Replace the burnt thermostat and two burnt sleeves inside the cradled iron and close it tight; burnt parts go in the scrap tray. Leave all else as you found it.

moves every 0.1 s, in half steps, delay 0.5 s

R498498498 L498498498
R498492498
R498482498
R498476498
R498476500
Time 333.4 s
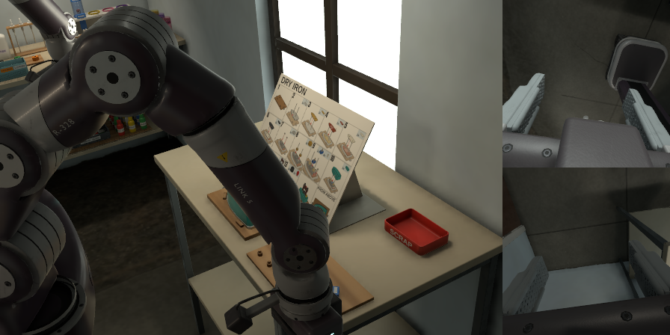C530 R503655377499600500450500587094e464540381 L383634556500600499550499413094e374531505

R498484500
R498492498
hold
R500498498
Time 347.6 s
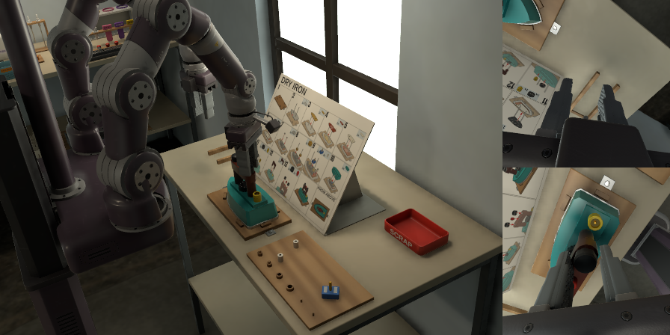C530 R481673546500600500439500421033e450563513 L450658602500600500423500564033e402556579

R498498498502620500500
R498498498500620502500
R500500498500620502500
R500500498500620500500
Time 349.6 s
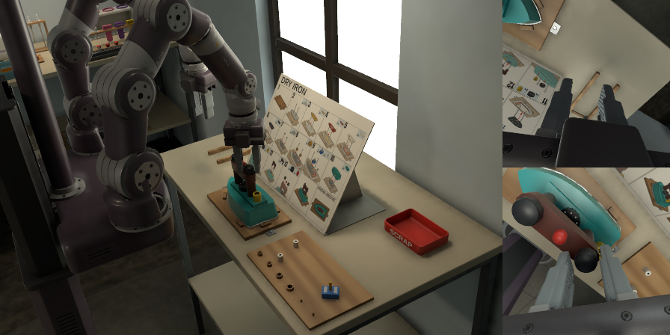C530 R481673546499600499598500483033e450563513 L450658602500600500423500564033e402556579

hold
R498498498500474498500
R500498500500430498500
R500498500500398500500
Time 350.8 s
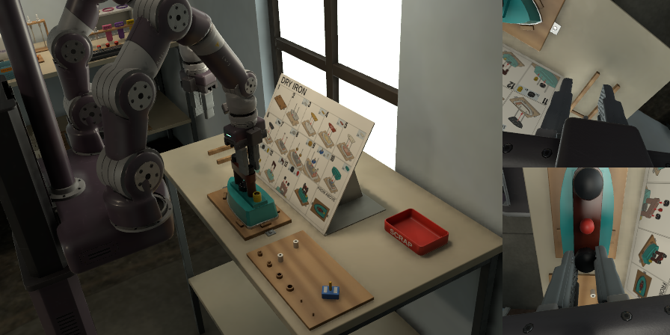C530 R481673547499600499562501578023e450563513 L450658602500600500423500564033e402556579

R498498498500388500500
R498498498500388500500
R498498498500386500500
R497498496500386500500
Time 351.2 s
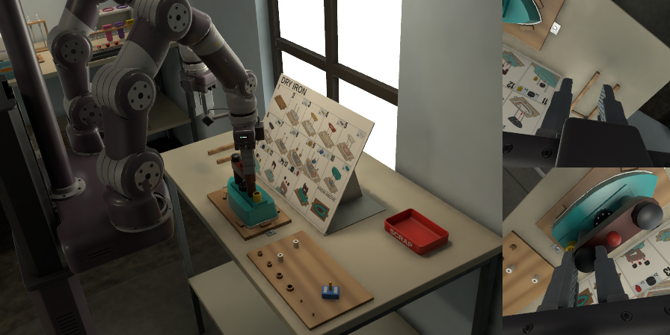C530 R481673547500600499482501598023e450563513 L450658602500600500423500564033e402556579

R497498496500388500500
R497498496500388500500
R499498496500386500500
R499498496500386500500
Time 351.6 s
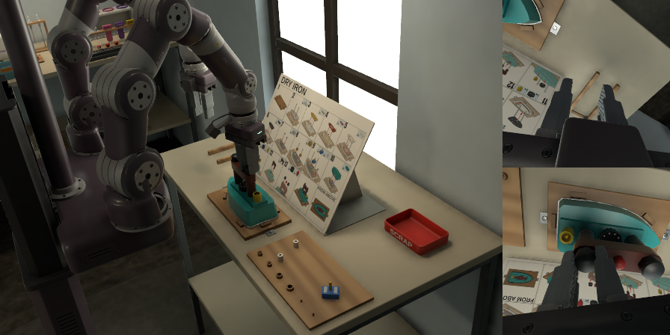C530 R481673547500600499415500552023e450563513 L450658602500600500423500564033e402556579

R499498496500386500500
R499498496500386500500
R500498498500386500500
R500498498500388500500
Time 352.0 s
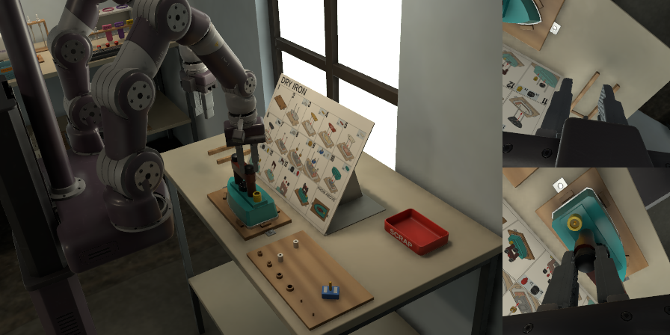C530 R481673547500600500404500471023e450563513 L450658602500600500423500564033e402556579

R500498498500388498500
R500498498500386498500
R500498498500386500500
R500498498500412500500
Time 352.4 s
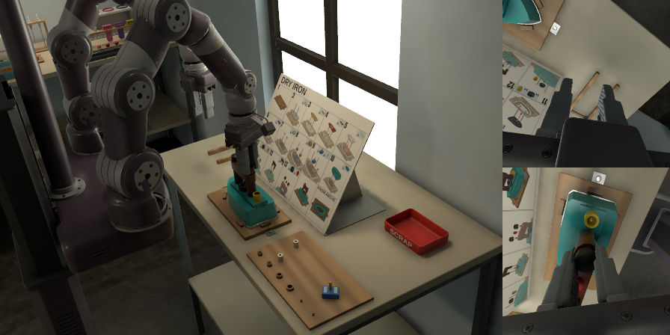C530 R481673547499600500459499409023e450563513 L450658602500600500423500564033e402556579

R500498498500458500500
hold
hold
R500498498500514498510
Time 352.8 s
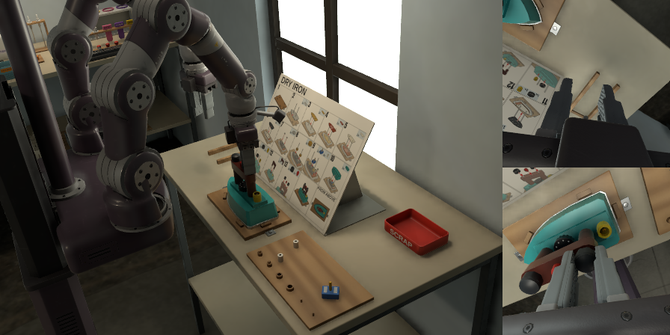C530 R481673547499600500541500409023e450563513 L450658602500600500423500564033e402556579

R500498500500532498509
R500498498500568500500
R498500498500602500500
R498500498500616500500
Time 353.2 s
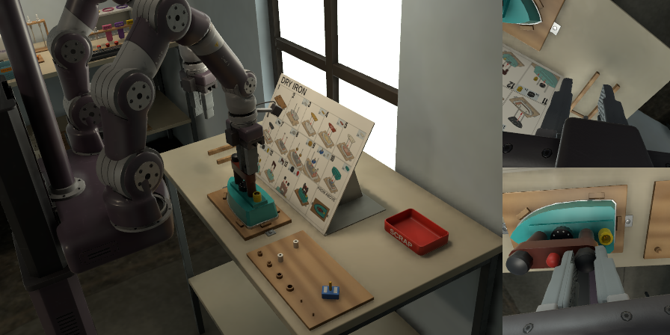C530 R481673547499600500557500418023e450563513 L450658602500600500423500564033e402556579

R498498498500620500500
R500498498500620500500
R500498498500620500500
R498498498500620500500e505496505 Le500502500
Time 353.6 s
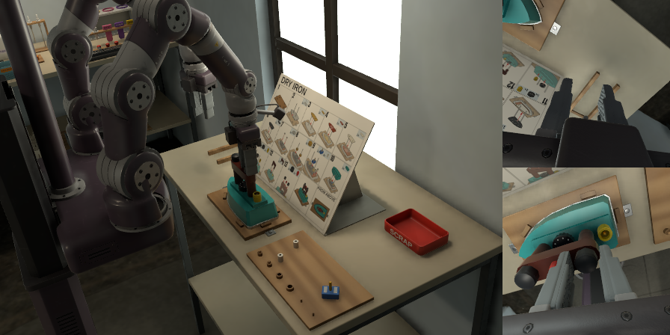C530 R481673547500600500512500401032e450563513 L450658602500600500423500564033e402556579

R498498500500620500500
R498500500500620500500
R498500498500620500500
R498498498502620500500
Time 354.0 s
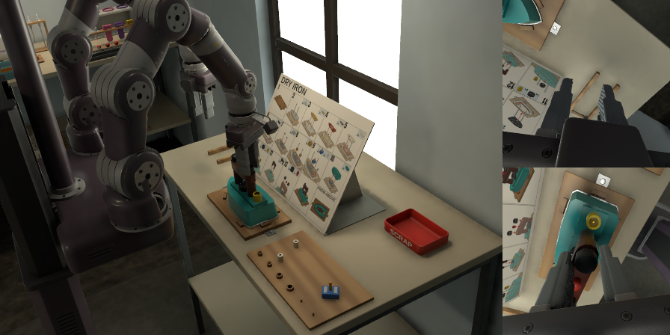C530 R481673547500600499430499428032e450563513 L450658602500600500423500564033e402556579

R498498498502620500500
R500498498500620502500
R500498498500620502500
R498498498500620500500
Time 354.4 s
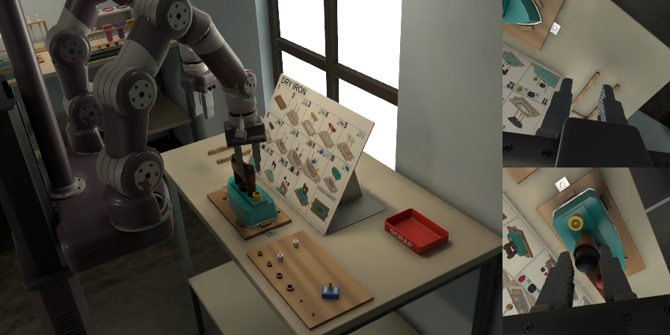C530 R481673547500600499400500510032e451562514 L450658602500600500423500564033e402556579

R498498498500620500500
R498498498500620500500
R498500498500620500500
R498500500500620500500
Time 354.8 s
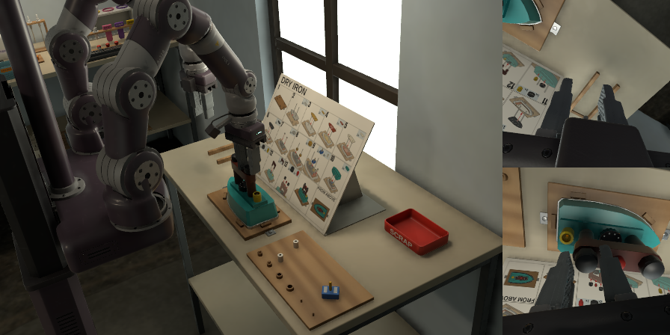C530 R481673547499600500445500584032e451562513 L450658602500600500423500564033e402556579

R500498500502620500500
R500498498502620500500
R498498498500618500500
R498498498500620500500
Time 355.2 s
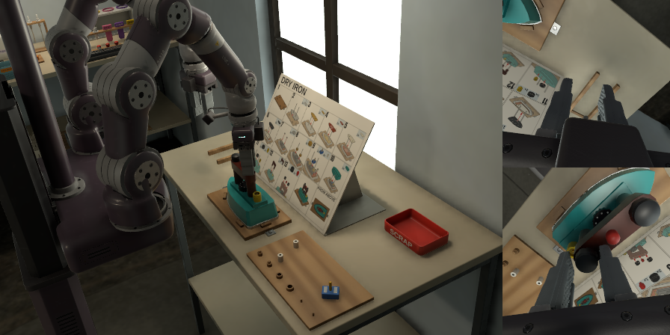C530 R481673547500600499531501595032e451562513 L450658602500600500423500564033e402556579

R498498498500612500500
R498498498500570500500
R500498498500524500500
hold
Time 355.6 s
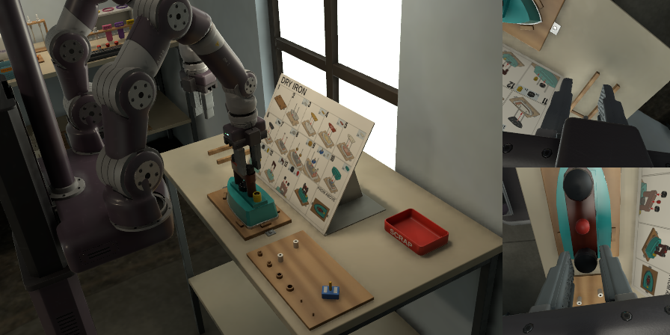C530 R481673547499600500594501535032e451562513 L450658602500600500423500564033e402556579

hold
R498500500500500500468
hold
hold
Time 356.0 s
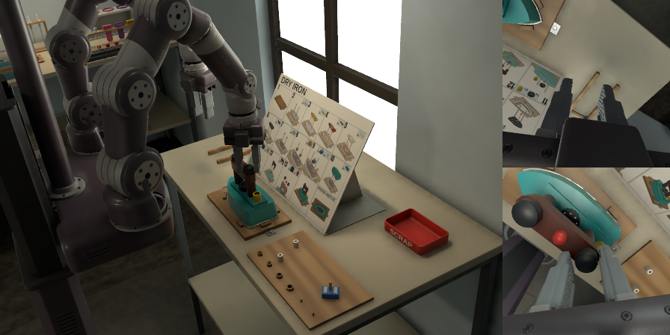C530 R481673547499600500598500482032e451562513 L450658602500600500423500564033e402556579

hold
R498498498500492498500
R498498498500452498500
R498498498500410500500
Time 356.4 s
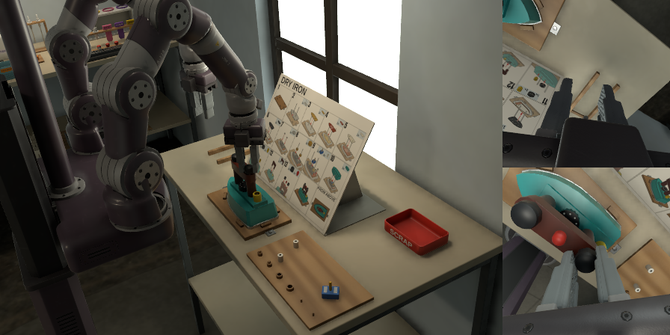C530 R481673547499600499598501482023e451562513 L450658602500600500423500564033e402556579

R498498498500392500500
R498498498502388498500
R498498498502386500500
R498498498500386500500
R498498498500388498500
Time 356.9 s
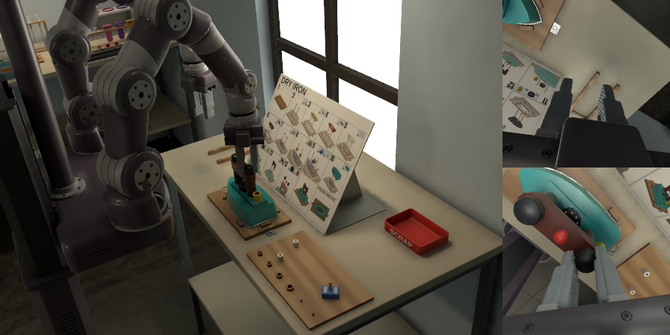C530 R481673547499600499600501506023e451562513 L450658602500600500423500564033e402556579

R498498498500388500500
R498498498500388500500
R498498498500386500500
R498498498500386500500
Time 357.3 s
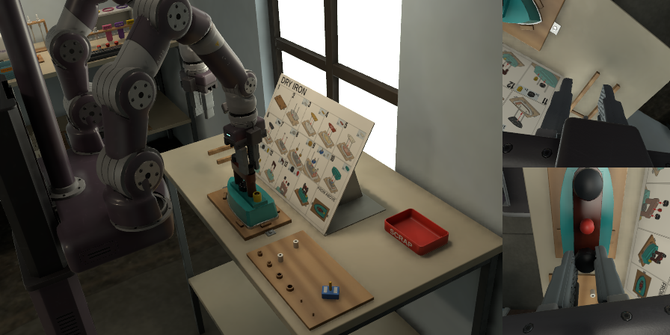C530 R481673547499600499562501578023e451562513 L450658602500600500423500564033e402556579

R498498498500388500500
R498498498500388500500
R498498498500386500500
R498498498500386500500
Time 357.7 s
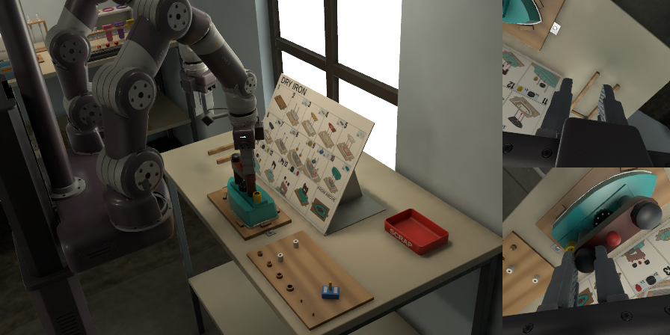C530 R481673547500600499483501599023e450562513 L450658602500600500423500564033e402556579

R498498498500386500500
R498498498500386500500
R498498498500388500500
R498498498500388500500
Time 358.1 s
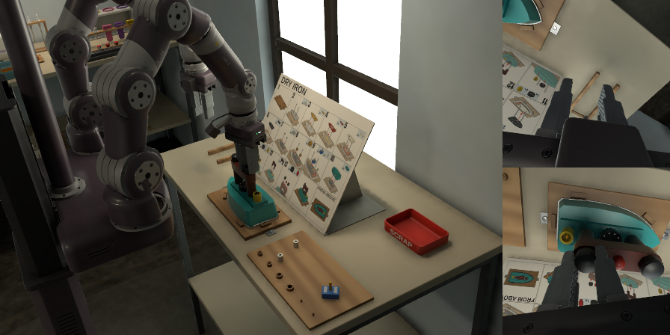C530 R481673547500600499415500553023e450562513 L450658602500600500423500564033e402556579

R498498498500386500500
R498498498500386500500
R498498498500386500500
R498498498500388498500
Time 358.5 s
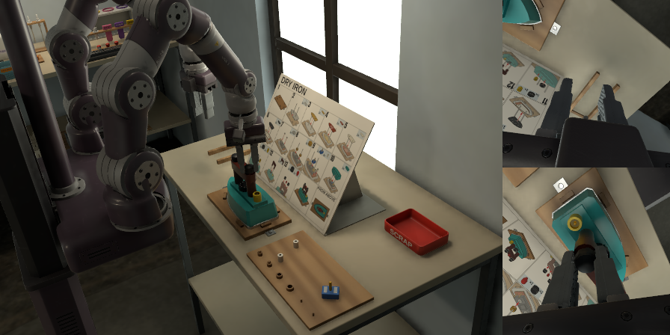C530 R481673547500600500404500471023e450562513 L450658602500600500423500564033e402556579

R498498498500388498500
R498498498500386500500
R498498498500394500500
R498498498500434500500
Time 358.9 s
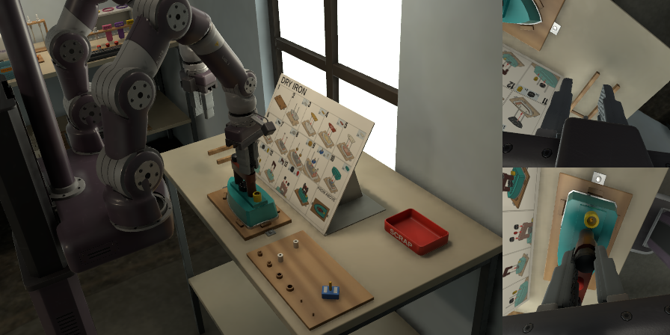C530 R481673547499600500458499409023e450562513 L450658602500600500423500564033e402556579

R498498498500476500500
hold
hold
R498498498500514500510
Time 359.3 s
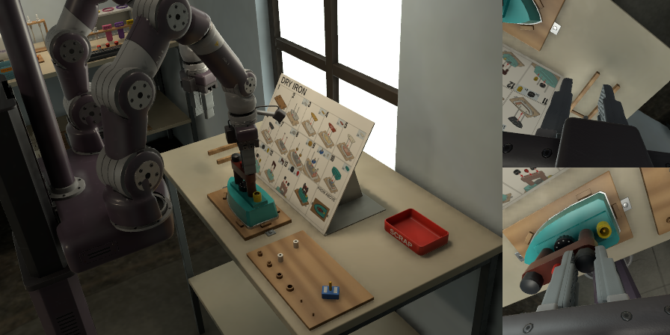C530 R481673547499600500540500408023e450562513 L450658602500600500423500564033e402556579

R498498498500532500509
R498498498500566500500
R498500498500596500500
R500500498500610500500
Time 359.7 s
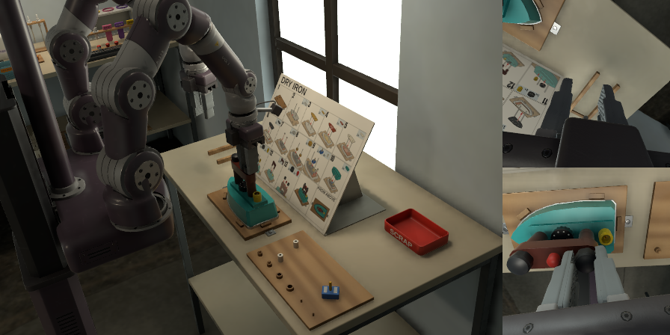C530 R481673547499600500557500418023e450562513 L450658602500600500423500564033e402556579

R500498500500612500500
R498498500500614500500
R498498498500614500500
R498498498500614500500
